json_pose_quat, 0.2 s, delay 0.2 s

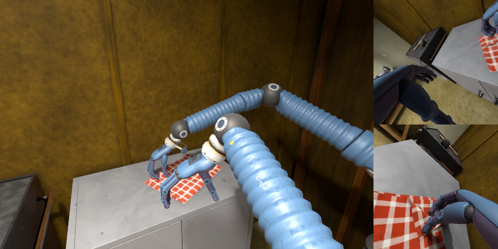R 901 -464 923, -2 0 -100, 98 18 -2, 31, tips 15 18 144, 23 64 142, 6 65 142, -10 65 137. L 775 -127 1067, 0 0 -100, -100 0 0, 116, tips 15 27 139, 23 -111 142, 6 -111 142, -10 -112 137. Camera 796 334 1455, -2 -94 -33, -100 2 -1
{"right": {"position": [0.901, -0.464, 0.923], "rotation": [0.006, -0.641, -0.768, 0.006], "gripper": 0.031, "thumb": [0.015, 0.018, 0.144], "index": [0.023, 0.064, 0.142], "middle": [0.006, 0.065, 0.142], "ring": [-0.010, 0.065, 0.137]}, "left": {"position": [0.775, -0.127, 1.067], "rotation": [0.000, 0.708, -0.706, -0.001], "gripper": 0.116, "thumb": [0.015, 0.027, 0.139], "index": [0.023, -0.111, 0.142], "middle": [0.006, -0.111, 0.142], "ring": [-0.010, -0.112, 0.137]}}

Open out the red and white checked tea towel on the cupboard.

{"right": {"position": [0.900, -0.464, 0.923], "gripper": 0.016, "thumb": [0.015, 0.026, 0.144], "index": [0.023, 0.056, 0.142], "middle": [0.006, 0.057, 0.142], "ring": [-0.010, 0.057, 0.137]}}
